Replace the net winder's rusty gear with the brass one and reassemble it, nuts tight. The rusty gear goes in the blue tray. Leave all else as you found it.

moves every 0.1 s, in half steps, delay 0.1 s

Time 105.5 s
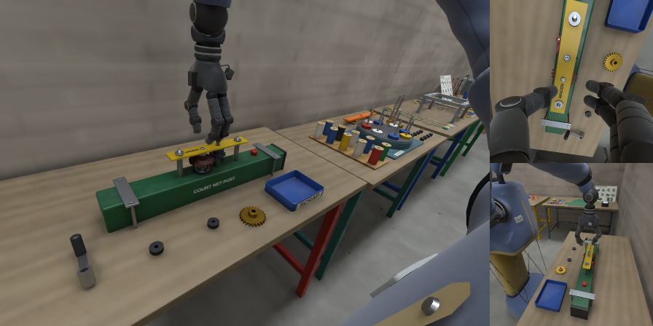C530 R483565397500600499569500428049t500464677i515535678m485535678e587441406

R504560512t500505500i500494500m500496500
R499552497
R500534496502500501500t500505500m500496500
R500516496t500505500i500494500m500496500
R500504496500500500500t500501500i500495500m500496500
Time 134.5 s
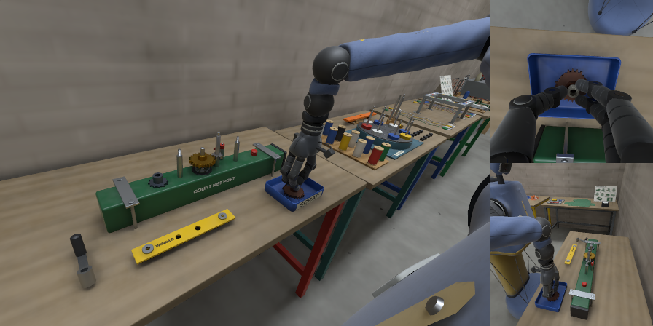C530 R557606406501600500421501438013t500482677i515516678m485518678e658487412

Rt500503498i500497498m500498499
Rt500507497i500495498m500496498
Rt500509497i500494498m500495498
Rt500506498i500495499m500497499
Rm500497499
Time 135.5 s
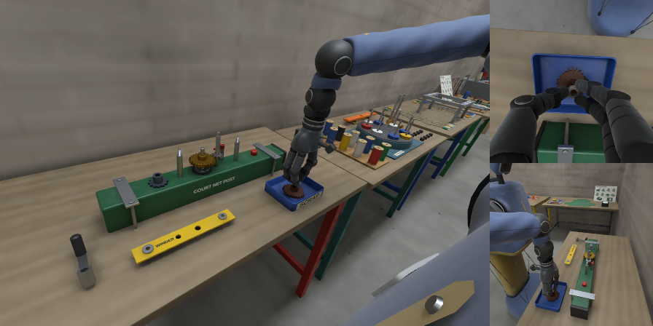C530 R557601406500600500422501438009t500484676i515515678m485516678e659485410

R483410495500474500500e498458484
R466404494501458498500t500506498i500493497m500495498e480446490
R443412491499450497500t500507497m500494498e452438500
R422426489499450497500i500492497e430434507
R407444489500450500500e413438511
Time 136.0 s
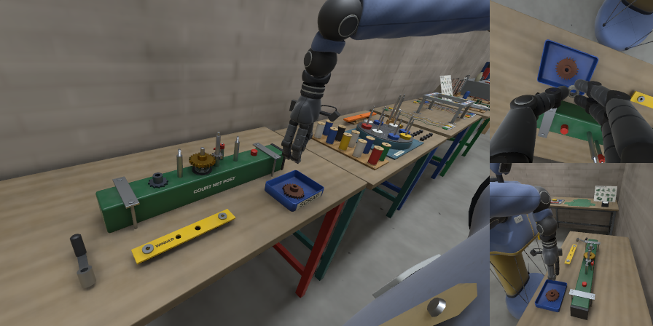C530 R548579405501600500445501417009t500484676i515515678m485516677e655472408

R398456490500450500500e406444512
R397464487500450500500e402452511
R395466486499450502500e404456507
R395466486499450502500
R394464488499450502500
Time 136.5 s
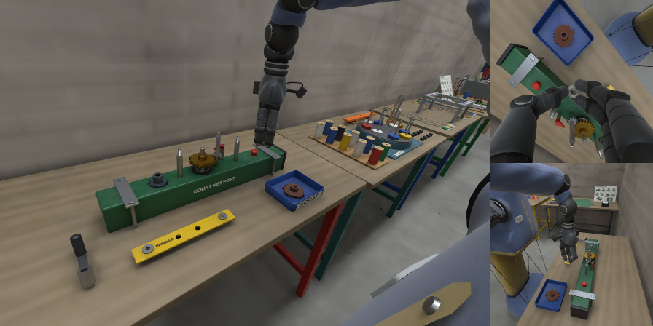C530 R521568403501600500488500401009t500484676i515515678m485516677e628456410

R396466489500450500500e404466497
R394464488500450500500e404464492
R395464486501450503500e407468489
R397470487501450503500e410474488
R407494489499450502500e414488492
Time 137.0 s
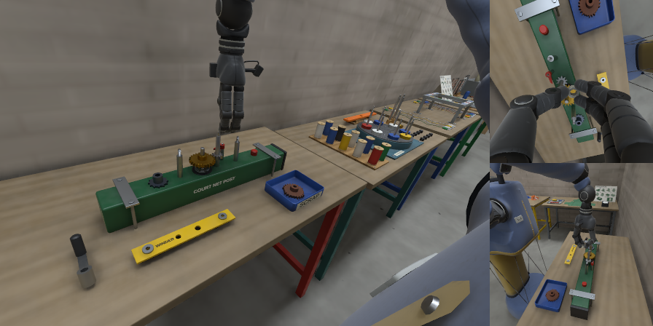C530 R493560401501600500533500406009t500484676i515515678m485516677e600445408

R422520489499452502500
R455544494501464503500
R486558496501478503500
R503554499
R503538497t500506498i500494498m500496498
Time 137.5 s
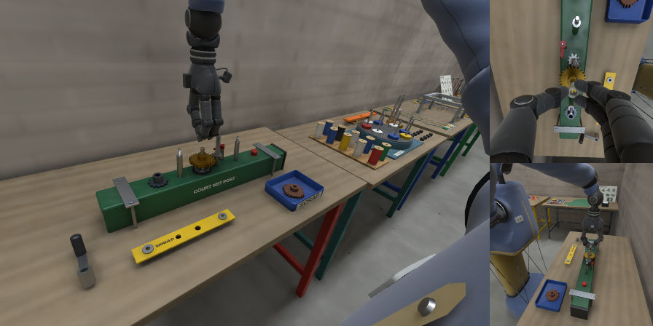C530 R480569399501600500562499421009t500484676i515515678m485516677e583446408

R500518496t500504499i500495498m500497499
R500504496
hold
R501498498t500505498
hold
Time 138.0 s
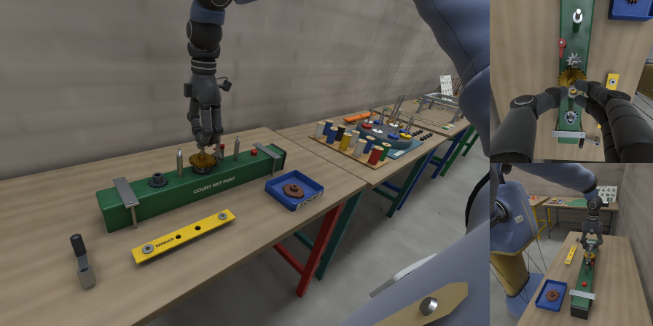C530 R480573399500600500562500421009t500484676i515515678m485516677e583449410

hold
R501498498
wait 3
R499500497501500498500
R496504498499500497500
R497508497
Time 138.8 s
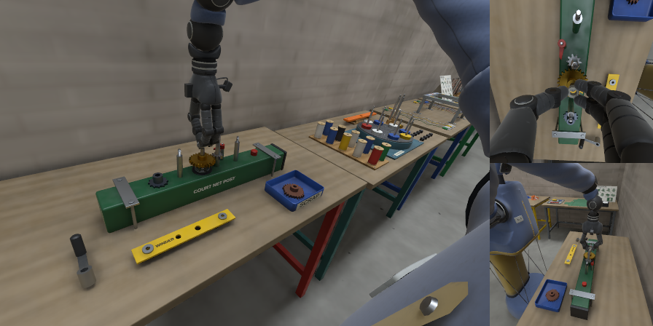C530 R480573400501600500561500421009t500484676i515515678m485516677e582449411

R499512497
R501514498e494506504
R501512498
R499506497
Rt500506497m500496498
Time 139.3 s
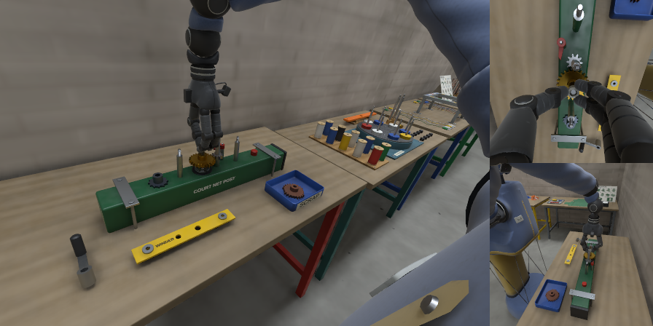C530 R480577400501600499561499421009t500484676i515515678m485516677e581450411

Rt500505498m500497499
hold
R500498496
R500504496
R501510498t500503499i500496499m500497499
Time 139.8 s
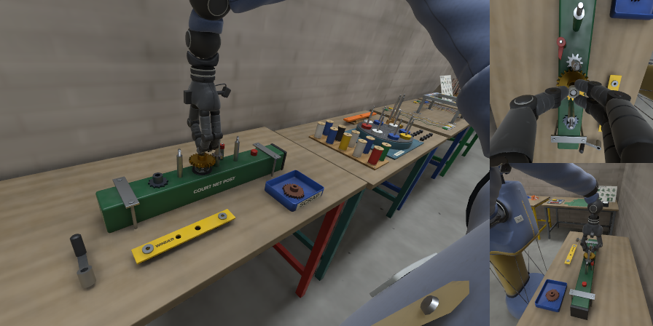C530 R480577400501600499561499421009t500484676i515515678m485516677e580450411

R501510498t500501500i500499500m500499500
R499508497t500499500i500501500m500501500
Rt500498500i500502500m500502500
Rt500497500i500504500m500504500
Rt500496500i500505500m500505500
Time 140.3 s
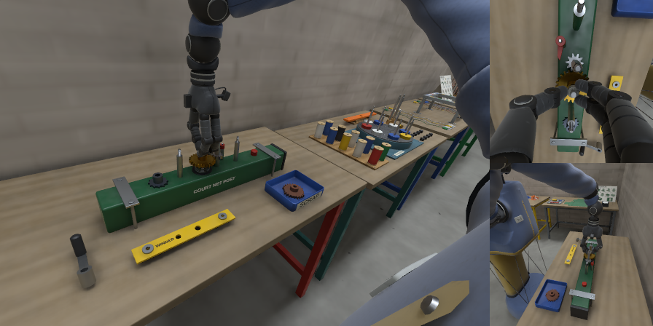C530 R480580400501600499561499421012t500482676i515516678m485517678e580452412

Rt500493500i500510500m500508500
Ri500507500m500504500
hold
R502490496t500498500m500501500
R502474496
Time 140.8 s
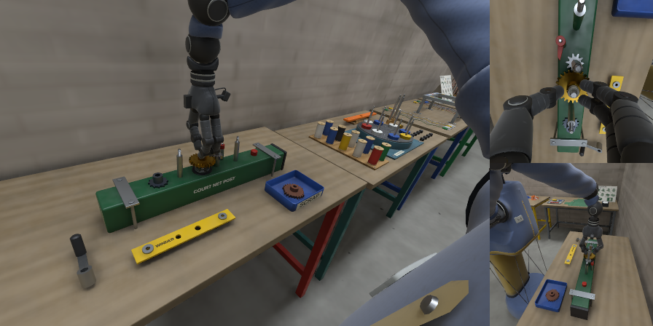C530 R480580400501600499561499421027t500475676i515524678m485524678e580452412

R500456496
R496440494
R481440483e492470477
R455456462e458474476
R431476443e431486479
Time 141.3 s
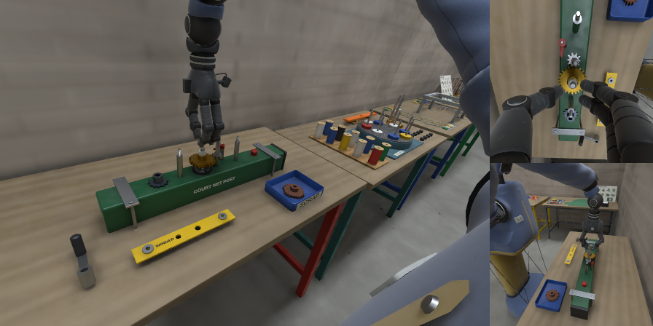C530 R478569398501600499561499421029t500474676i515525678m485525678e581446409

R420494432e417496485
R422508433e415504486
R425516436501500503500
R438530446
R461548464
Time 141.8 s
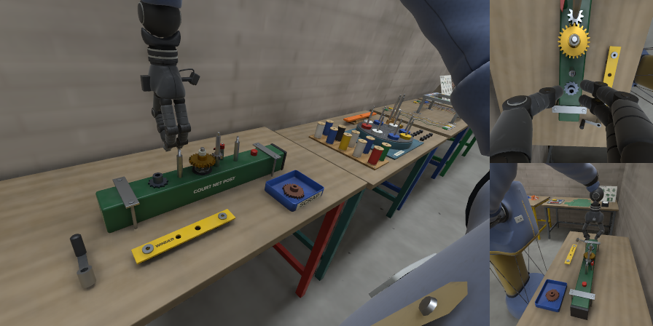C530 R459568383501600500561499421029t500474676i515525678m485525678e560444403

R482556481
R494550493
R499534497e490520509
R501514498e497508503
hold
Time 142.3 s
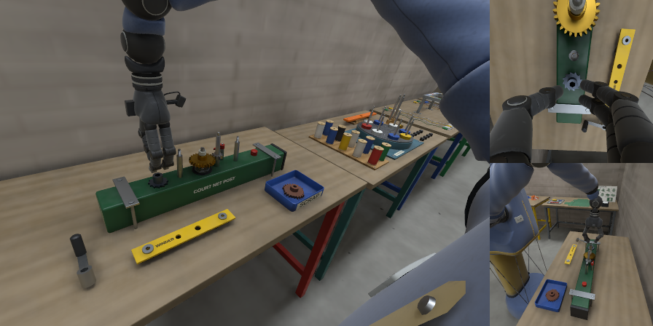C530 R454581378501600500561499421029t500474676i515525678m485525678e551452405

hold
hold
R501512498
R501528498
R501536498
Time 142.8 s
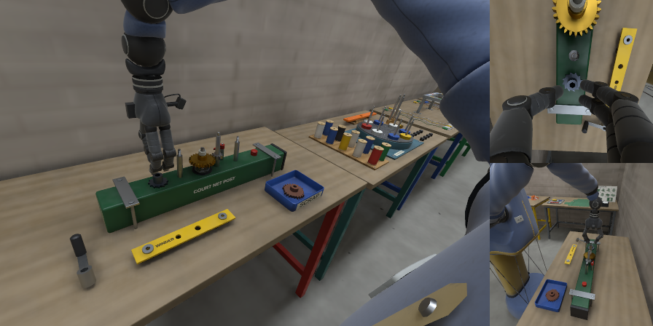C530 R454582378500600500562500421029t500474676i515525678m485525678e551452405

R499536497t500504500i500497500m500497500
R500530496i500496500m500496500
R502522496t500504500i500496500
R501510498t500504500i500496500m500496500
Rt500504500i500496500m500496500
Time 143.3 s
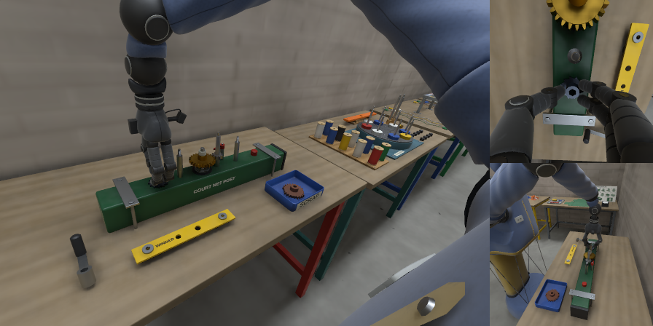C530 R454591378501600500562500421022t500478676i515522678m485522678e548458408

Rt500499500i500496500
Ri500496500m500496500
Rt500503499i500499500m500499500
Rt500510497i500496498m500496498
Rt500515495i500492497m500492497
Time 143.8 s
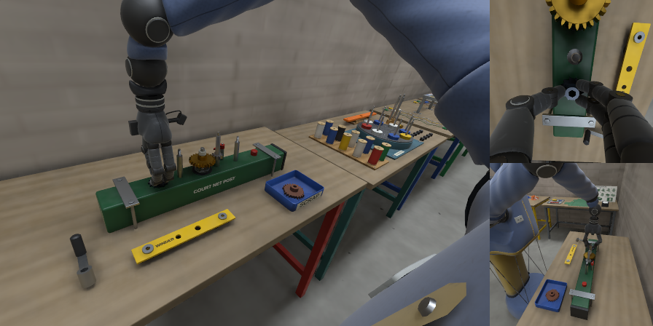C530 R454591378500600500562500421017t500479676i515518678m485518678e548458408

Rt500514495i500490496m500490496
R500494496t500513495i500489496m500489496
R500480496
R499462497
R501442498e514468486
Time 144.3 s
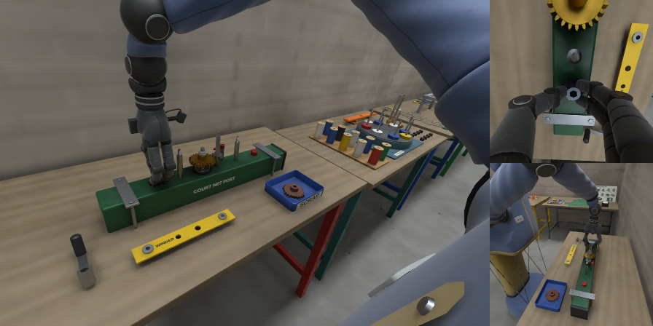C530 R454589378500600500562500421013t500482676i515517677m485518677e549457408

R502428496e517458479
R502410496500496500500
R504402502500492500500
R520406515501488498500
R541420530501484498500
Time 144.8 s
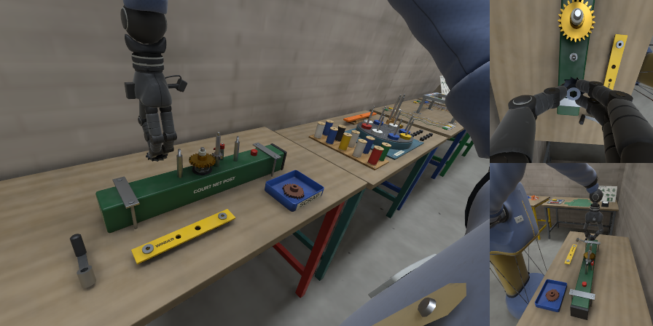C530 R455568379500600500564500424013t500482676i515517677m485518677e555446403

R560446547500482500500e576472499
R575468560500482500500e584484507
R580480564501482498500e585492510
R580480562501482498500e583496509
R577482559501482498500e579498507
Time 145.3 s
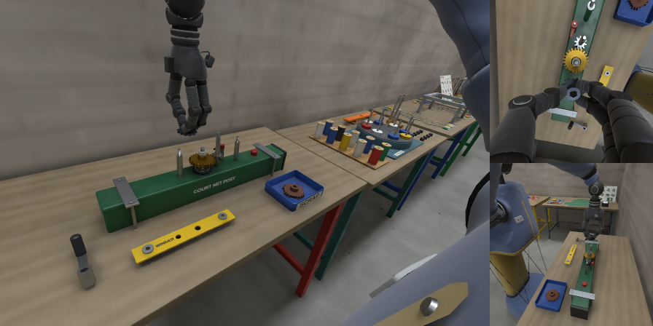C530 R473558393500600500576500435013t500482676i515517677m485518677e576439402

R573484554501484498500e574500505
R561498545501484498500e558506507
R547512537501482498500e542510509
R527522522501484498500
R512524507501490498500
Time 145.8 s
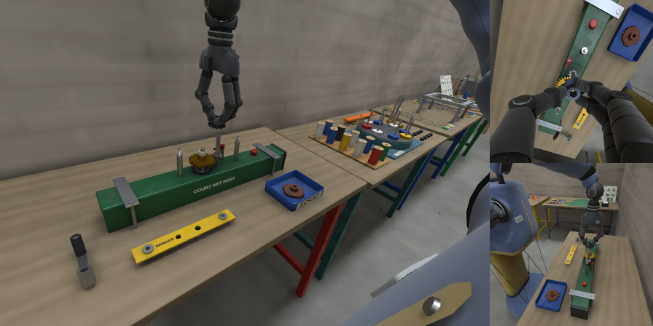C530 R489558406501600500586499448013t500482676i515517677m485518677e594439404

R501516498501494498500
hold
hold
hold
hold
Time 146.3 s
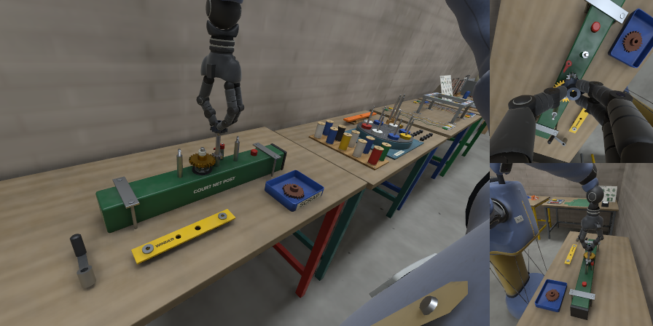C530 R490561407501600500587499451013t500482676i515517677m485518677e594441405

hold
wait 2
R497498497500498500500
R496500498500494500500
R498506499
R499510497
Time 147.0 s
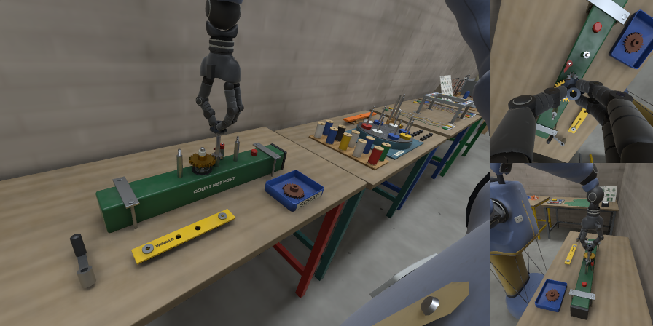C530 R489562407501600500589499454013t500482676i515517677m485518677e594441405

R499512497
R500510496
R502510496
R502510496
R499512497
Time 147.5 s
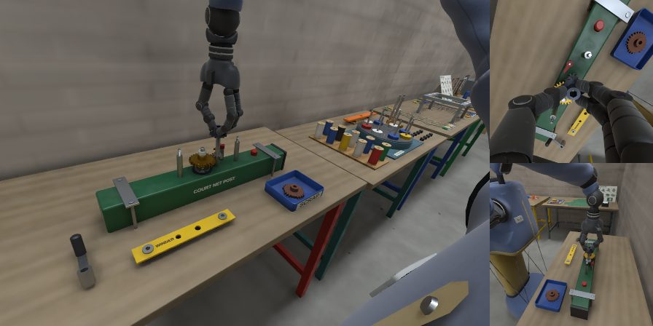C530 R489565407501600500589499454013t500482676i515517677m485518677e593443407

R499510497
R499504497
hold
hold
R500514496
